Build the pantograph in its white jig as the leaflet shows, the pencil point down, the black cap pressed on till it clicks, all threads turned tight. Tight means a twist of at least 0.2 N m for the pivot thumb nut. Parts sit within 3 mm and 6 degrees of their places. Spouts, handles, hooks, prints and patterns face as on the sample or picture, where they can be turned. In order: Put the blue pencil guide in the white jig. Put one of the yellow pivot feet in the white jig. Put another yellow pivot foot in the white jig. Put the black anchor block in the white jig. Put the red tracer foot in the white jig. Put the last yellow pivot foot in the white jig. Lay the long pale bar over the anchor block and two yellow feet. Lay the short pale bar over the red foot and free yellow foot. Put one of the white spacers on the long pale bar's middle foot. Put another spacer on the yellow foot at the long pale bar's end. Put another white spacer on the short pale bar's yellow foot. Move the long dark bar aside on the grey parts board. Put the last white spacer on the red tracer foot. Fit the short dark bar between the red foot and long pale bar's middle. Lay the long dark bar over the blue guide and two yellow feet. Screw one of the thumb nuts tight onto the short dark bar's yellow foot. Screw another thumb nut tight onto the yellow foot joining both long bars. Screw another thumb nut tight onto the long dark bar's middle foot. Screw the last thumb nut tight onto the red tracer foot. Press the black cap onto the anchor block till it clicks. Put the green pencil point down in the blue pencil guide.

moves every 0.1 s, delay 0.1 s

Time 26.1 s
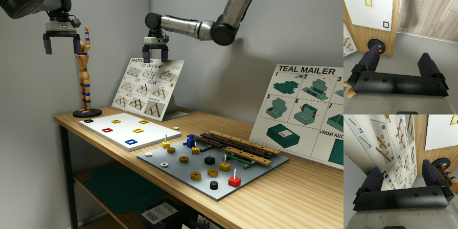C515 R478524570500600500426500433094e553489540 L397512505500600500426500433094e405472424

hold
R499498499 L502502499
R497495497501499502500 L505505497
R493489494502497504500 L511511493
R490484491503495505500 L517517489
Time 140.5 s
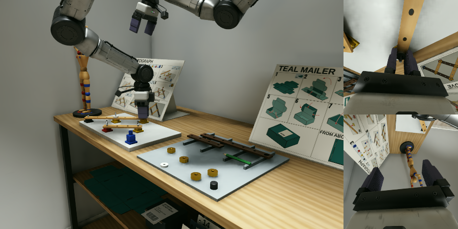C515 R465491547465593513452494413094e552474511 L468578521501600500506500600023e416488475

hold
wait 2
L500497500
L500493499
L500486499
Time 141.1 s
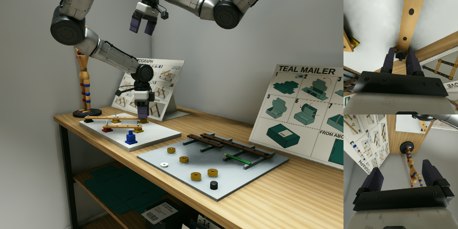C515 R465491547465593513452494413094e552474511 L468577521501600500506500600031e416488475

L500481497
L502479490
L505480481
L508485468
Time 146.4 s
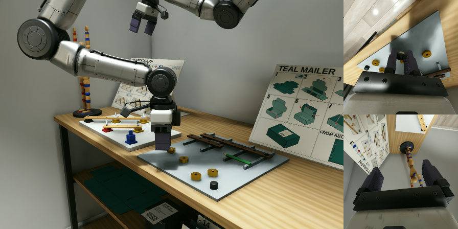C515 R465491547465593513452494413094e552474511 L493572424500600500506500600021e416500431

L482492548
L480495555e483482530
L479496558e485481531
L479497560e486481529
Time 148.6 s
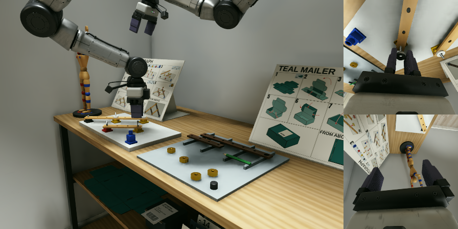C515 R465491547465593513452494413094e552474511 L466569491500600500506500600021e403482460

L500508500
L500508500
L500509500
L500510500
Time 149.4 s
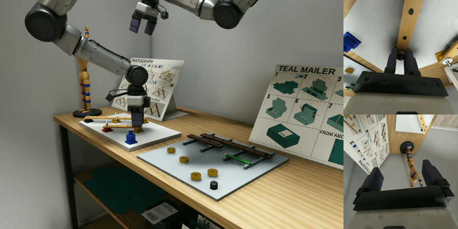C515 R465491547465593513452494413094e552474511 L466577490500600500506500600021e406486460

L500502500
hold
hold
L500500500500500500510
hold
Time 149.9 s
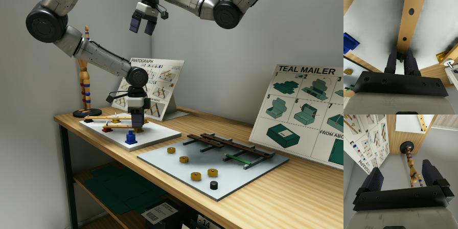C515 R465491547465593513452494413094e552474511 L467578490500600500506500600021e406486460

hold
hold
hold
hold
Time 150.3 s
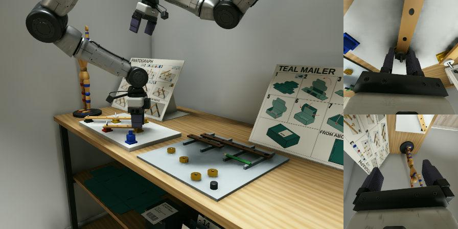C515 R465491547465593513452494413094e552474511 L466578490500600500506500600031e406486460

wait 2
L500496500
L501493500
L506490497500502500500
L514487494500504500500
L525487488500507500500
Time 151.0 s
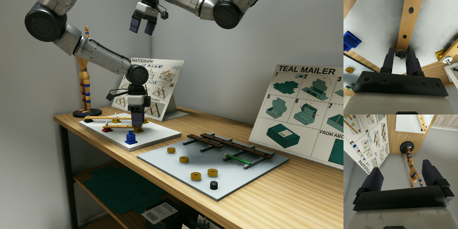C515 R464491547465593513452494413094e552474511 L467575490500600500507500600031e405485460

L536488483500510500500
L548492478500513500500
L556496474500516500500e533524511
L560499472500517499500e540526512
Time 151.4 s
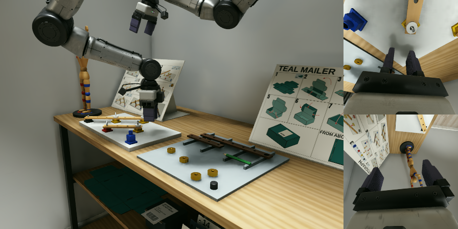C515 R464491547465593513452494413094e552474511 L482570484499600500521500598031e411490463

L560499472500517500500
L560499471500517500500
L561499471500517500500
L561499471500517500500
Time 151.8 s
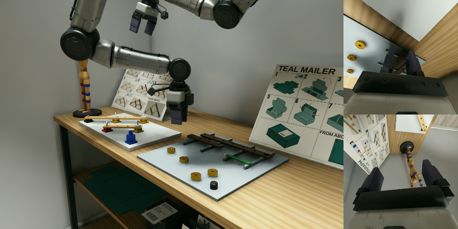C515 R465491547465593513452494413094e552474511 L509570472500600500545500589031e430502468

L560499471499517500500
L555501474499516500500
L548503478500514500500
L536505483500510499500
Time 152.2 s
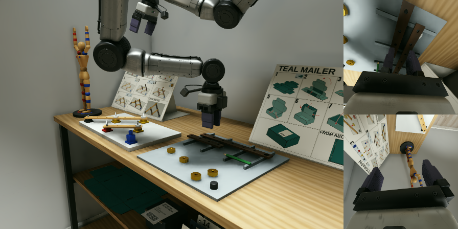C515 R465491547465593513452494413094e552474511 L535570461500600500566500575031e454510469

L525506487500507499500
L514506493500504500500
L506505497500502500500
hold
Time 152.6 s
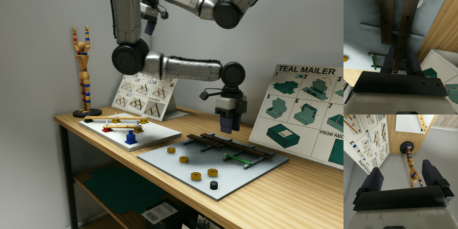C515 R465491547465593513452494413094e552474511 L547572456500600500574500567031e467512468

hold
hold
hold
hold
L500504500
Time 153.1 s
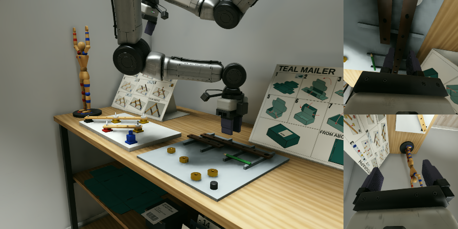C515 R465491547465593513452494413094e552474511 L547573456500600500575500566031e468512468

L500508500
L500513499
L500517499
L501518500
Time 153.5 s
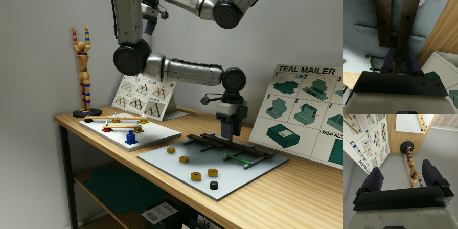C515 R465491547465593513452494413094e552474511 L547577456500600500575500566031e468513467

L501515500
L500509500
L500505499
L500502500
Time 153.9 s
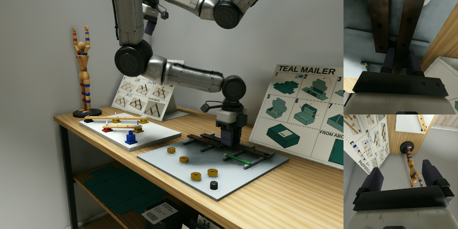C515 R465491547465593513452494413094e552474511 L547583455500600500575500567031e469513466

hold
L500499501500500500469
hold
hold
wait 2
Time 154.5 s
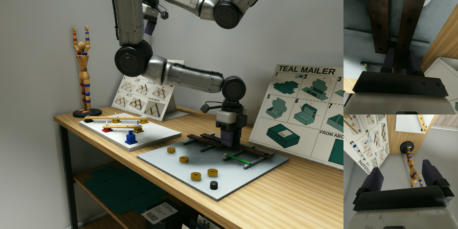C515 R465491547465593513452494413094e552474511 L547583456500600500575500567031e470513466

hold
hold
hold
L500498499
L502495499
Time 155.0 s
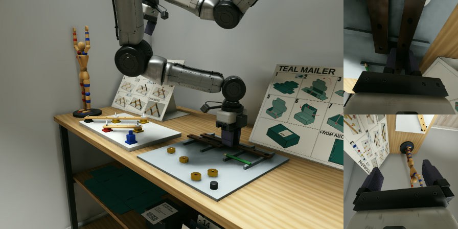C515 R465491547465593513452494413094e552474511 L547583456500600500575500567024e469513466

L507493497
L514491494
L520491491e519500499
L524492490
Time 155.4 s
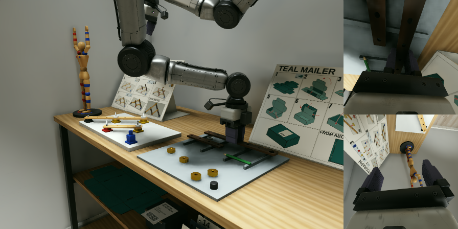C515 R465491547465593513452494413094e552474511 L551579454500600500575500567024e472513465

L524494490
L522497490
L515500493
L509501496
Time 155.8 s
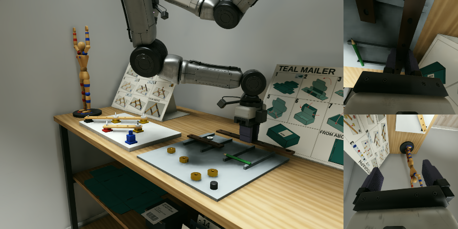C515 R465491547465593513452494413094e552474511 L561577450500600500575500567024e482513464

hold
L501500500
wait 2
L500502500
L500504499500499500500
